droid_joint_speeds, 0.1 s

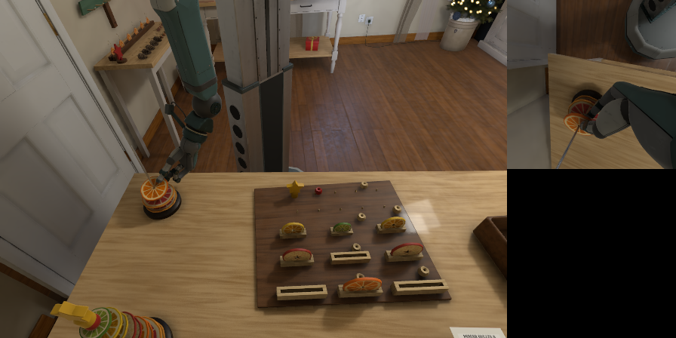R joints 87 101 83 -45 171, 74 -519 73, 14 -97 -21, -13 19 -97, 0, tips 16 35 124, 17 51 126, 6 44 63. Torso joints 981. Base. Camera 597 -621 564, -55 43 -71, 67 74 -7

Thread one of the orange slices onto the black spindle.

[0.00, 0.00, 0.00, 0.00, 0.00, 0.98, -0.001, -0.024, 0.000, -0.006, 0.020, 0.007, 0.000, 0.000, 0.000, 0.000, 0.000, 0.000, 0.00]
